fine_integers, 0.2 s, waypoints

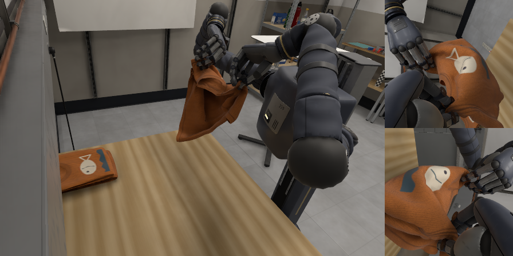R 418 -44 381, 70 37 -62, -46 89 0, 0, tips 18 40 125, 22 57 126, 5 53 126, -12 47 121, -28 49 109. L 337 110 382, 55 15 -82, -27 96 -1, 0, tips 16 -40 124, 22 -54 127, 3 -49 126, -12 -46 122, -28 -49 109. Base. Camera 591 700 637, -19 -81 -55, -98 16 11
41766,-4353,38065,-5370,21845,2644,0,1802,4001,12497,2178,5678,12649,530,5310,12649,-1237,4743,12115,-2788,4860,10901,33683,10996,38165,-3502,25096,1031,0,1572,-4044,12390,2194,-5414,12676,278,-4911,12552,-1218,-4646,12151,-2797,-4868,10939,0,0,0

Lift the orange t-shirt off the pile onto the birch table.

41522,-4466,38166,-5369,21808,2630,0,2194,8557,9569,1863,2881,11240,465,3793,11784,-1237,4736,12115,-2779,4857,10901,33441,10921,38251,-3496,25063,1047,0,2172,-8254,9753,1780,-2303,11047,520,-3638,11760,-1218,-4640,12152,-2791,-4864,10939,-4275,186,-941
